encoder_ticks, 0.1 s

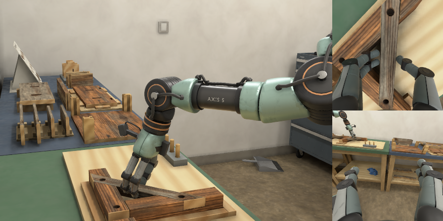R joints -16 49 64 -33 74 141, 405 -417 996, 58 80 -16, 81 -56 14, 126, tips 0 -75 146, 12 74 147, -12 74 147. L joints -1 38 89 35 -71 97, 478 471 913, 29 5 -96, 13 -99 -2, 37, tips 0 28 145, 12 -26 147, -12 -26 146. Torso joints 877. Base. Camera -32 1158 1304, 52 -82 -24, -84 -54 1
1863,2602,2773,1677,2894,3652,126,0,-75,146,12,74,147,-12,74,147,2034,2482,3057,2447,1243,3153,37,0,28,145,12,-26,147,-12,-26,146,877,0,0,2048

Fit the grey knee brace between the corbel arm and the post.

1863,2602,2773,1678,2894,3652,126,0,-75,146,12,74,147,-12,74,147,2030,2503,3089,2462,1221,3173,41,0,29,145,12,-29,147,-12,-28,146,877,0,0,2048
